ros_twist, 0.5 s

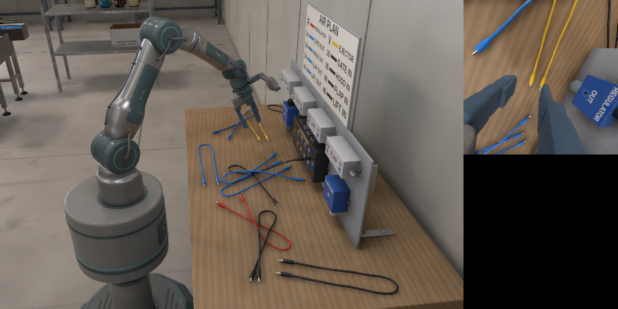R 526 398 896, 37 10 -92, 90 22 39, 44. Base. Camera 414 -1222 1663, 0 87 -50, 100 -1 -1

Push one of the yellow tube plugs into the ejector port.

twist: {linear: {x: 0.016, y: 0.002, z: -0.078}, angular: {x: 0.00, y: 0.00, z: 0.00}}
gripper: {position: 0.044}
cmd_vel: {linear: {x: 0.000, y: 0.000}, angular: {z: 0.000}}
